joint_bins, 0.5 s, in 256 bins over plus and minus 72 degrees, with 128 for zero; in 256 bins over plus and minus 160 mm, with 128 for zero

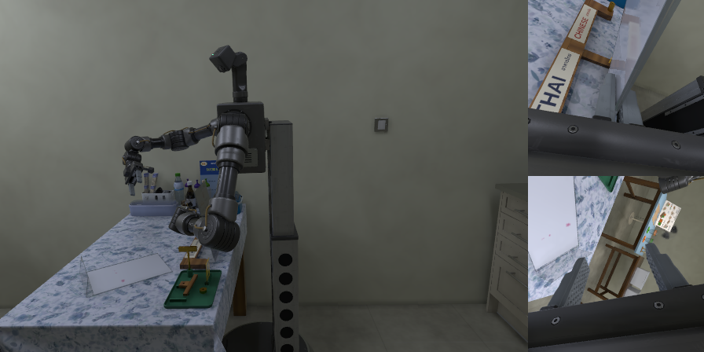R joints 70 24 -71 69 -70 37 -91, 544 -46 321, -31 82 -47, -56 24 79, 70. L joints 4 42 -46 122 -50 -2 -144, 223 55 170, -14 -91 -40, -98 6 21, 4. Torso joints 902. Base. Camera -10 1489 705, -2 -97 -23, -100 3 -3

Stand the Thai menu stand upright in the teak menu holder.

128 128 128 128 128 128 128 162 137 125 128 120 124 133 130 1 128 128 128 128
